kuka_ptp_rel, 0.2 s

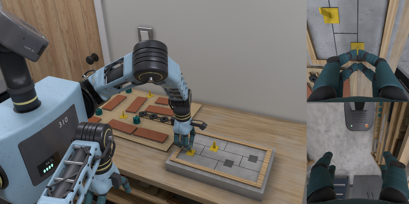R joints 91 23 -80 128 98 -98 15, 284 -21 211, 0 0 -100, 0 100 0, 112, tips 19 -66 131, 19 66 131, -19 66 131, -19 -66 131. L joints 126 -9 134 129 -97 -39 -14, 305 431 74, 4 5 -100, 0 -100 -5, 0, tips 19 6 131, 19 -8 131, -19 -6 130, -19 6 130. Torso joints 747. Base. Camera 676 -406 832, -44 73 -52, 88 47 -7

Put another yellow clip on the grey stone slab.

R: PTP_REL {A1 0.00, A2 0.02, A3 0.01, A4 0.05, A5 0.01, A6 0.00, A7 0.03}
L: PTP_REL {A1 -0.14, A2 -0.21, A3 -0.02, A4 -0.05, A5 -0.28, A6 -0.05, A7 0.38}
L: GRIP(1.6)
L: SET_thumb({thumb_x 0.0, thumb_y 6.3, thumb_z 1.2})
L: SET_index({index_x 0.0, index_y -8.3, index_z 2.1})
L: SET_middle({middle_x 0.0, middle_y -7.4, middle_z 2.1})
L: SET_ring({ring_x 0.0, ring_y 7.2, ring_z 2.1})
